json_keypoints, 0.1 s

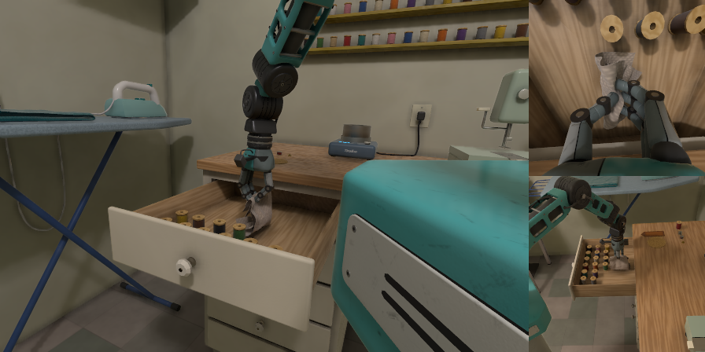R 594 155 726, 2 3 -100, 60 80 3, 0, tips 0 -5 120, 19 5 121, 0 10 123, -19 4 121. Camera -28 276 936, 95 -21 -24, -21 -98 4
{"arm": {"points": [592.4, 151.4, 845.6, 588.3, 146.7, 725.4, 600.3, 162.7, 726.0], "thumb": [0.0, -5.0, 119.7], "index": [19.3, 5.0, 121.3], "middle": [0.0, 9.6, 123.1], "ring": [-19.3, 4.3, 121.1]}}

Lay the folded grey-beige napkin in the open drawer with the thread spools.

{"arm": {"points": [579.3, 133.7, 830.4, 575.2, 129.0, 710.1, 587.2, 145.0, 710.8], "thumb": [0.0, -1.6, 118.3], "index": [19.3, 5.3, 121.3], "middle": [0.0, 4.1, 121.2], "ring": [-19.3, 4.4, 121.3]}}
